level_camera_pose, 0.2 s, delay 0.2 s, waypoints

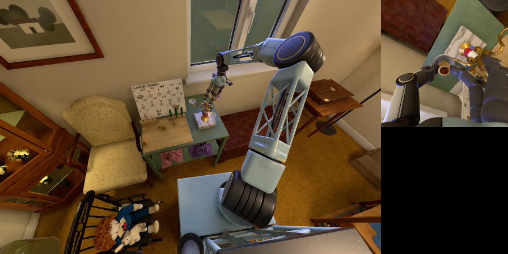R 208 718 837, -2 100 -3, -72 -3 -69, 20, tips 0 -23 175, 30 95 176, 0 20 176, -30 97 176. Base. Head -7 54. Camera 1741, 0 81 58, 100 0 0
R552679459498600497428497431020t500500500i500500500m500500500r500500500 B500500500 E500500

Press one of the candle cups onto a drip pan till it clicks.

R552679459498600498429497430005t500520492m500471487
